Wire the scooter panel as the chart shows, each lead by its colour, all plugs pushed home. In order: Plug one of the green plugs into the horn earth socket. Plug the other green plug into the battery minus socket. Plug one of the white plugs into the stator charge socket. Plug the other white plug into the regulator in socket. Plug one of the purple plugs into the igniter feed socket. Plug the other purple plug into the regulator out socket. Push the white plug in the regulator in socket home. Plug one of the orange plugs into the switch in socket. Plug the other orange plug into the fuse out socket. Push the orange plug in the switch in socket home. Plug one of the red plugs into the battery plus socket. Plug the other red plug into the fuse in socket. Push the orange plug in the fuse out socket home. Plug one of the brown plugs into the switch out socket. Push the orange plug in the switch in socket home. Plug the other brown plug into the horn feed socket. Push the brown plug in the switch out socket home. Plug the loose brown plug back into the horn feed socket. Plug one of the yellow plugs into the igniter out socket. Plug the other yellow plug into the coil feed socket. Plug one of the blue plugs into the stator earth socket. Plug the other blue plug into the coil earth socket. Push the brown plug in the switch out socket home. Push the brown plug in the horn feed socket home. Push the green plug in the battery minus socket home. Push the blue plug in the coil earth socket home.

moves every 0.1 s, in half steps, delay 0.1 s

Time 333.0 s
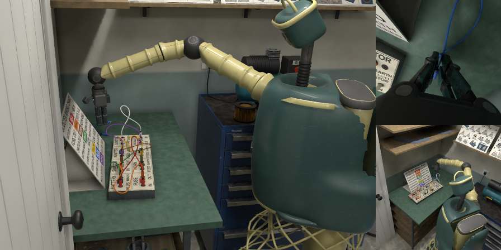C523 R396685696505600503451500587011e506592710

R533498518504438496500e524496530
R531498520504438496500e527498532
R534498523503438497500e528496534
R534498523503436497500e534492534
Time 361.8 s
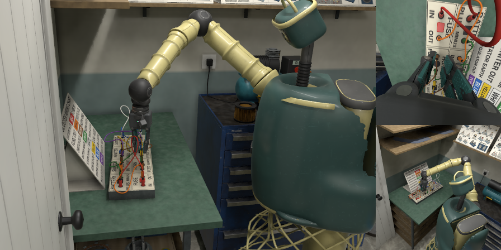C523 R456669592500600500400500504022e510562687

hold
R500510500
R500524500
R500538500
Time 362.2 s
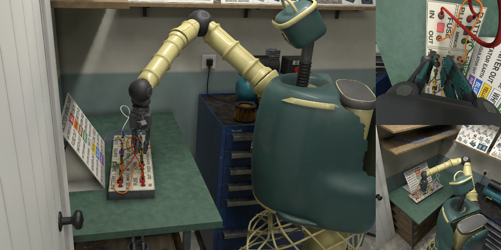C523 R456671592500600500400500505022e510563687

R500546500
R501550499e482522493
R501550499e480524494
R500546500e483520494
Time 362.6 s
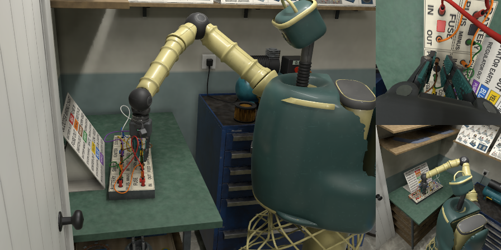C523 R456681592500600500400500504022e506567685

R500536500e487514493
R501524499e491510494
R501514499e494506497
Re497502500
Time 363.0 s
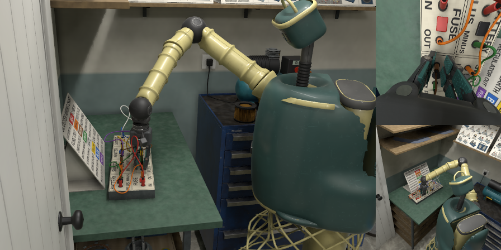C523 R456688592500600500400500504022e504569684

hold
hold
R500500500500500500478
hold
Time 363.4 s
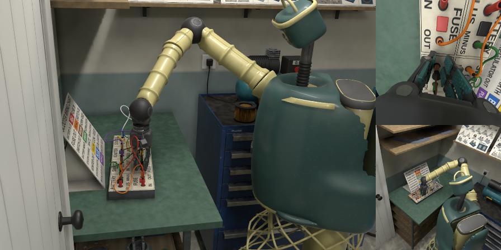C523 R456688592500600500400500504022e504569684

hold
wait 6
R500502500
R500504500
R500508500
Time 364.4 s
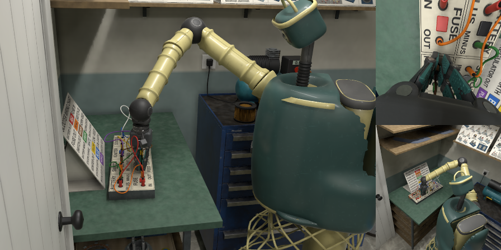C523 R456688592500600500400500505011e503569684

R500512500
R500514500
hold
hold
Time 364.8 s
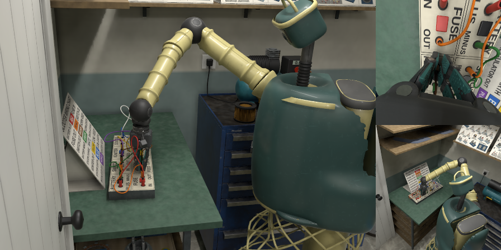C523 R456689592500600500400500505010e503569683

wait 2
R500506500
R501502499500500500519
hold
R500500497
hold
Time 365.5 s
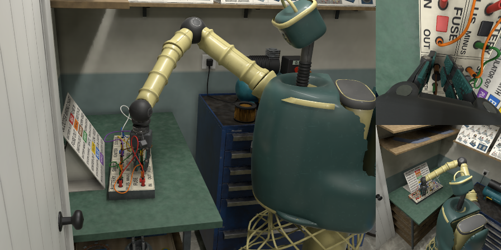C523 R456689592500600500400500505030e503569683

hold
R500500500
R500498500
R500492500
R500480500
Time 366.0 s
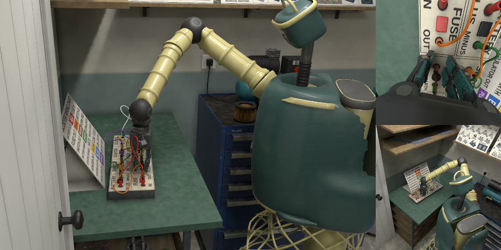C523 R456688592500600500400500505030e504569683

R500466500e513490510
R501452499e517486514
R501440499
R497434500
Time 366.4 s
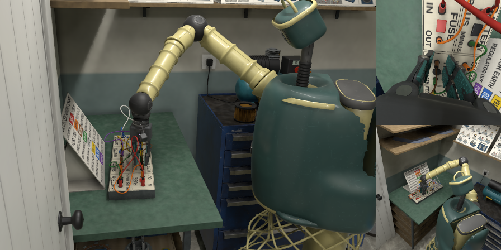C523 R456678592500600500400500505030e507565685

R482436493
R460444486e499494490
R438466478e480512477
R426492469
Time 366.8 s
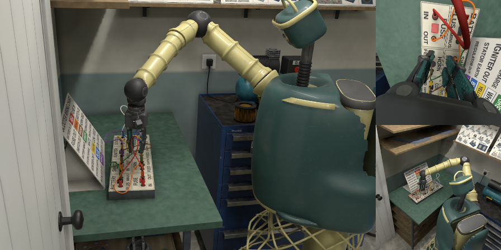C523 R448667589500600500400500505030e507563683

R431510456
R446520446
R472524444e467524448
R494526449
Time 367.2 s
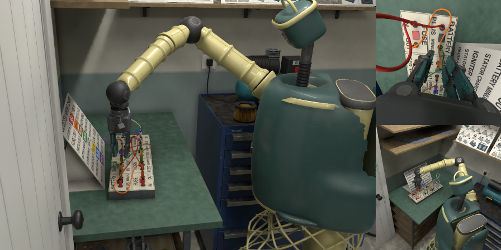C523 R437670579501600500400501505030e499569671

R504518465
R506510480
R503506492
R501504496
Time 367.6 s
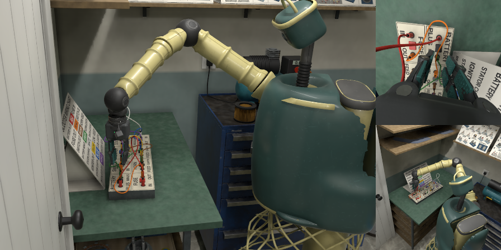C523 R437673574500600500400500505030e498570667

R501502496
hold
hold
hold
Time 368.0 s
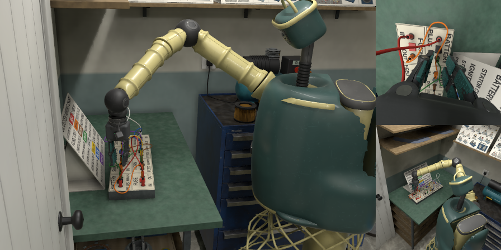C523 R437673573500600500400500505030e497570667

R499506499500500500508
R500512497
R500524497
R500534497
R500542497
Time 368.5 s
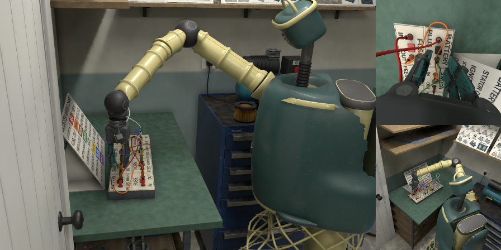C523 R437677573500600500400500505038e496572665

R500542497e486524497
R500538500
R501532501
R500520500
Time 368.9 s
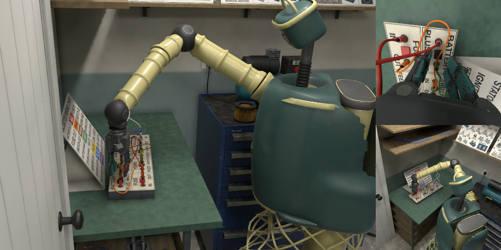C523 R437686572500600500400500505038e494576664

R501512499
hold
R500502500
R500500500500500500462
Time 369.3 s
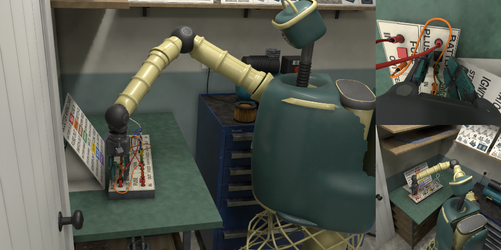C523 R437688572500600500400500505038e493576664

hold
hold
hold
hold
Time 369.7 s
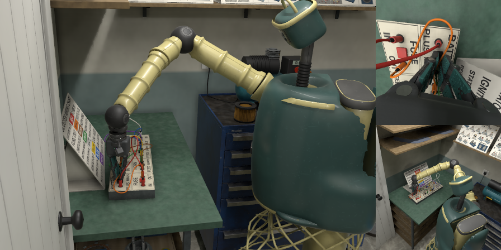C523 R437688572500600500400500505011e493576664

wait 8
R500502500
R500504500
R500508500
R500510500
R500512500
hold
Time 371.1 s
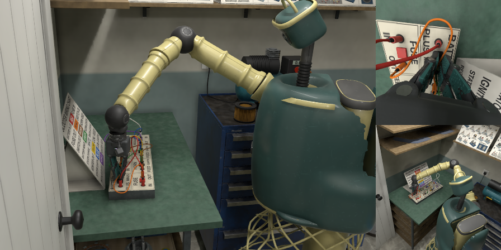C523 R437688572500600501400500505011e493576664

R500512500
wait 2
R500506500
R501502499499500499527
R501500499
hold
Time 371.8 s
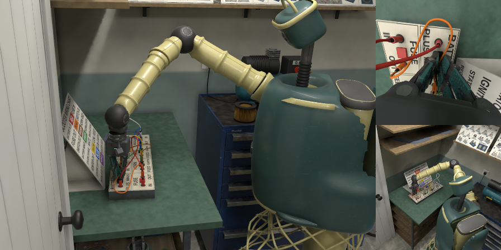C523 R437688572500600500400500505021e493577664

hold
hold
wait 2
R500492500
R500480500
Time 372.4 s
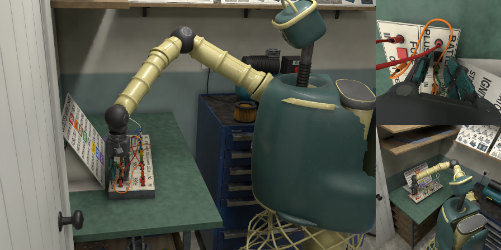C523 R437688572500600500400500505038e493576664

R500464500e509486508
R499450499e511482508
R494440500e514478508
R493434501e517474508
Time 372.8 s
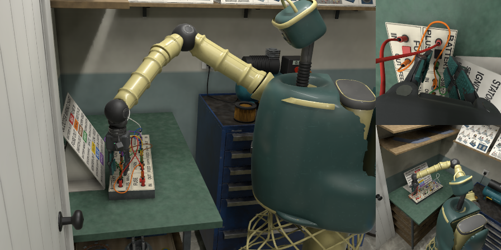C523 R437680572500600500400500505038e496572665

R489426514500502500500e521472515
R485422530500504500500e526470525
R492428551500508500500e531470539
R500438565500514500500e537468551
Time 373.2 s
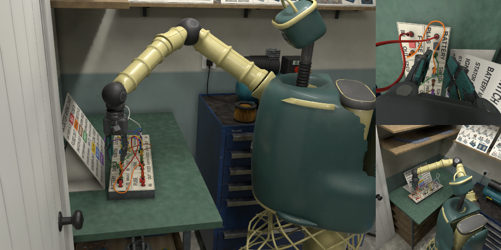C523 R435664577500600500400500507038e501566671

R521446569500516500500e544466558
R538450566500516500500e553464561
R555456558500516500500e557464559
R568462551500516500500e560462556
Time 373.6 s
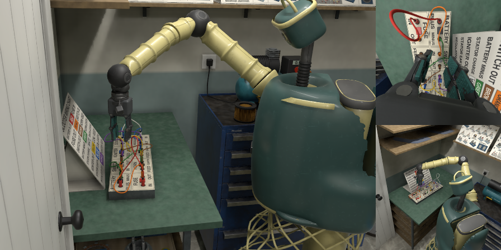C523 R440652591499600499402499518038e512558684

R575466546499516499500e561462555
R577468542499518499500e562466551
R578470541500518497500e564470549
R579470539500516497500e567472549
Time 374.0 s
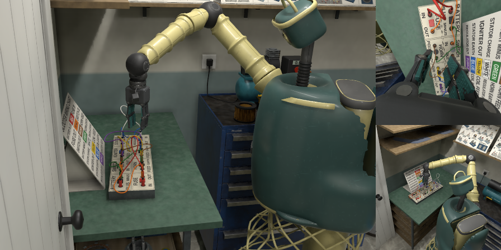C523 R456645601499600498405499531038e526551696

R577472539500514500500e568474548
R571474537500514500500e564480544
R560478531500512497500
R547482524500510497500
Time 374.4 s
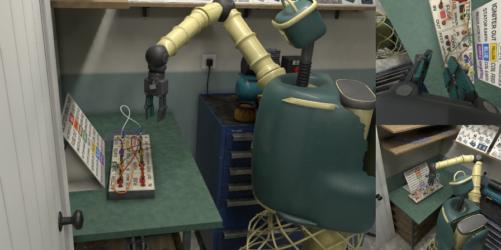C523 R472639609498600497409499541038e540546706

R530488515
R520494508500504500500
R508498503
hold
